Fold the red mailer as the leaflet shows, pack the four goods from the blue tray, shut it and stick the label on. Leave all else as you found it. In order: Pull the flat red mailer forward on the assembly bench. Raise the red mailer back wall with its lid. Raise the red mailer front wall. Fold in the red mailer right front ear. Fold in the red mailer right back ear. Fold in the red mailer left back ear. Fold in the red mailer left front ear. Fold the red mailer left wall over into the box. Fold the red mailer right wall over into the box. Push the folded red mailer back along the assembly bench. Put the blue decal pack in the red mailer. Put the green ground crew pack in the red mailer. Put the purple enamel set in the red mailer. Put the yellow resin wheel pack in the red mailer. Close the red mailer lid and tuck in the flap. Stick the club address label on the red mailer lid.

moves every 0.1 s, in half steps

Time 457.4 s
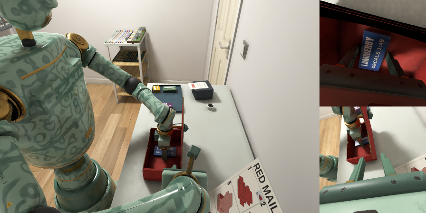C537 R516626343508561578600500490040e440600289 L503673399500600501490501401070e464620459

L496464501
L491428501
L491402503
L490396505e529456515
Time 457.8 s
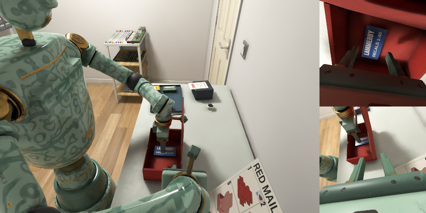C537 R516626343508561579600500490040e440600289 L502659399501600500490500401070e468616462

L492404514
L494424532
L501460565499498502500
L508486597499496502503e491496585
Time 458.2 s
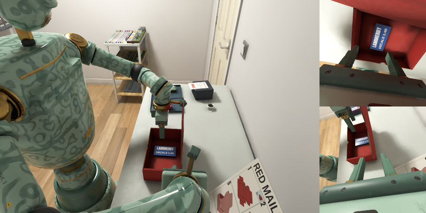C537 R516626343508561579600500490040e440600289 L501646408500600500491500400070e472608470

L511504614e478508594
L511508616502496501500e470506591
L511508616e465504588
L513508615500496500500
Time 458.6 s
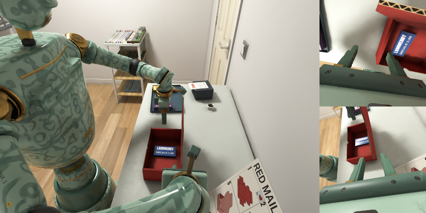C537 R516626343508561579600500490040e440600289 L504648432500600500493500400073e466609489

L511510614
L511508614502498501500
L511508614502496501500e457498564
L512508612502496501503e455498557
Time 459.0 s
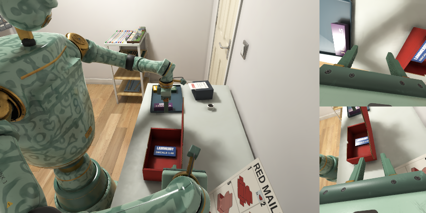C537 R516626343508561578600500490040e440600289 L506649456500600500496500400073e457609505

L511510614502496501500e455496553
L511508614e458490550
L511508614500496500500e459490546
L513508615500496500504e463488539
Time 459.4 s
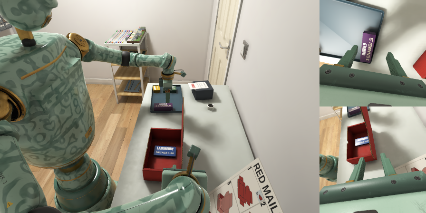C537 R516626343508561578600500490040e440600289 L509651480500600500498500400074e448607515

L513508615e467488534
L511508614500498500500e471488527
L509508614502496501500
L509506614502496499500
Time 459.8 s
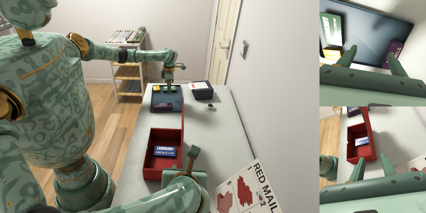C537 R516626343508561578600500490040e440600289 L511653503499600500500500400077e442604521

L512508612501496498500
L512508612500496500503
L511508602
L509506586502498499500
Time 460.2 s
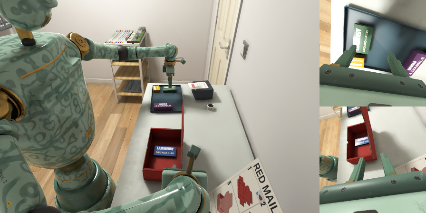C537 R516626343508562578600500490040e440600289 L514655526499600499502499400080e441602523

L506504554502498499500
L503500526
L502498507
hold
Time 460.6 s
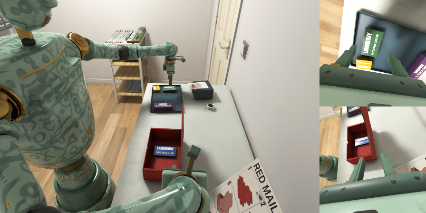C537 R516626343508562578600500490040e440600289 L514655531500600500503500400080e442601522

hold
hold
L498522501
L497544503
L497556503
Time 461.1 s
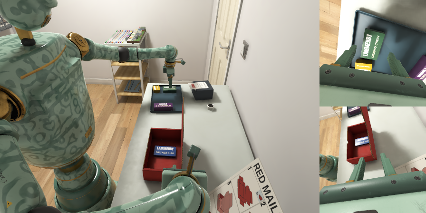C537 R516626343508562578600500490040e440600289 L514661532500600500503500400080e443603521

L499554504
L499546502
L499534502
L498520499
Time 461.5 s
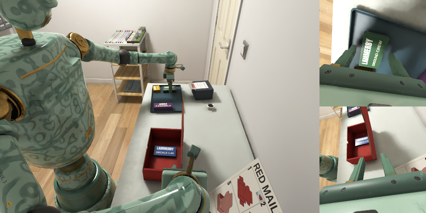C537 R516626343508562578600500490040e440600289 L514670532500600500503500400080e444607519

hold
hold
L500498500500498500497
hold
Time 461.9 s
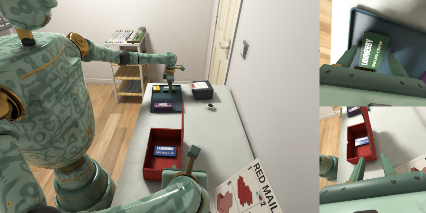C537 R516626343508562578600500490040e440600289 L514670532500600500504500400077e444607518

L500500500500500500497
hold
L498498499500500500497
hold
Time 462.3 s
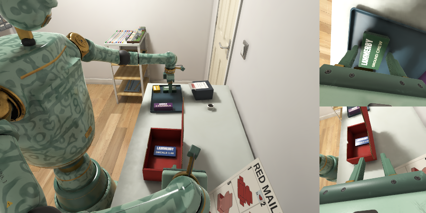C537 R516626343508562578600500490040e440600289 L514670532500600500503500400071e444607518

L500498500500500500497
L500500500
L500500500500500500497
hold
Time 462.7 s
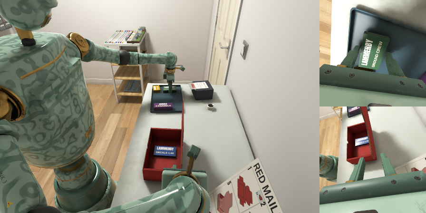C537 R516626343508562578600500490040e440600289 L514670532500600500503500400065e444607518

L498498499500500500497
hold
L499498502500500500497
L499500502
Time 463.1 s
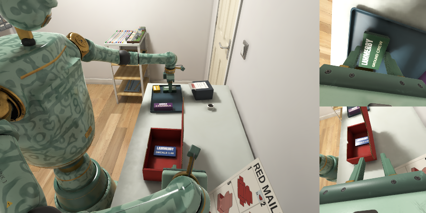C537 R516626343508561578600500490040e440600289 L514670532500600500503500400059e444607518

L500500500500500500497
hold
L498498499500500500497
hold
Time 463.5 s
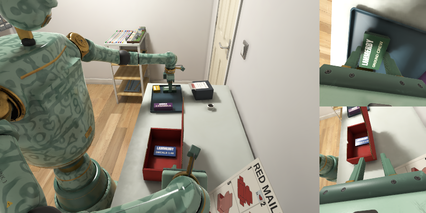C537 R516626343508562578600500490040e440600289 L514670532499600500503500400054e444607518

hold
hold
L500466500
L501432498501500498497
L499410483
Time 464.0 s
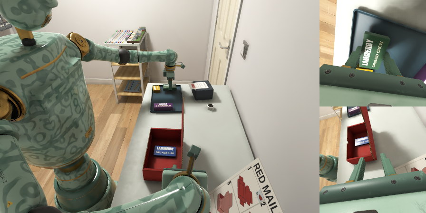C537 R516626343508562578600500490040e440600289 L514664532500600500503500400054e443605521

L495414461500502500500
L494436431
L491462405
L490478390498502501500e504508495
